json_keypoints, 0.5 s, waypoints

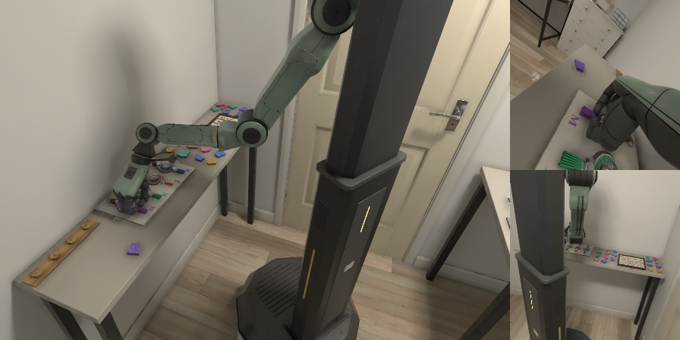R 334 530 11, 1 6 -100, -49 87 5, 0, tips 22 42 128, 25 67 130, 8 54 75, -14 51 67. Base. Camera -522 680 787, 64 -48 -60, -58 -81 3
{"arm": {"points": [333.5, 522.4, 131.2, 339.0, 521.1, 11.0, 329.2, 538.5, 12.0], "thumb": [22.2, 41.8, 128.3], "index": [24.6, 67.3, 130.3], "middle": [8.3, 54.0, 75.3], "ring": [-14.2, 51.3, 66.9]}, "base": [0.0, 0.0, 0.000]}

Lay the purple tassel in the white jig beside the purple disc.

{"arm": {"points": [333.3, 522.5, 130.9, 340.0, 519.0, 10.5, 327.8, 540.7, 11.7], "thumb": [22.2, 37.6, 128.3], "index": [23.5, 71.6, 130.4], "middle": [8.3, 54.0, 75.2], "ring": [-14.3, 51.3, 66.8]}}
